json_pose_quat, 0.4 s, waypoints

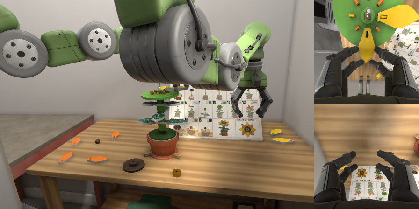R 561 -345 180, 0 0 -100, -17 98 0, 49, tips 18 -32 147, 18 33 147, -18 32 146, -18 -32 146. L 523 -111 282, 0 -1 -100, 98 18 0, 34, tips 19 25 147, 18 -26 146, -18 -14 144, -18 15 144. Base. Camera -149 -307 402, 88 40 -26, 39 -92 -7
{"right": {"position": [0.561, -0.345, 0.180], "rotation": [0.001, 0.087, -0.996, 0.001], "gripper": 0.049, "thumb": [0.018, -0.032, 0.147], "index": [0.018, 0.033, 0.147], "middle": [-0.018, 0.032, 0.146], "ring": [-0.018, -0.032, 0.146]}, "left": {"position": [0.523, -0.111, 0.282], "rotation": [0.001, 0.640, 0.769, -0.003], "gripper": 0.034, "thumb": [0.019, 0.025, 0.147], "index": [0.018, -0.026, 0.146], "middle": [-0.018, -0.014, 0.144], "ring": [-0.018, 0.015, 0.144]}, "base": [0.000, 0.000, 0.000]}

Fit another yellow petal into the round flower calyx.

{"right": {"position": [0.561, -0.346, 0.179], "thumb": [0.018, -0.033, 0.147], "middle": [-0.018, 0.033, 0.146], "ring": [-0.018, -0.032, 0.147]}, "left": {"position": [0.523, -0.111, 0.275], "rotation": [0.000, 0.640, 0.769, -0.003], "gripper": 0.020, "thumb": [0.019, 0.017, 0.145], "index": [0.018, -0.014, 0.143], "middle": [-0.018, -0.015, 0.144], "ring": [-0.018, 0.015, 0.143]}}
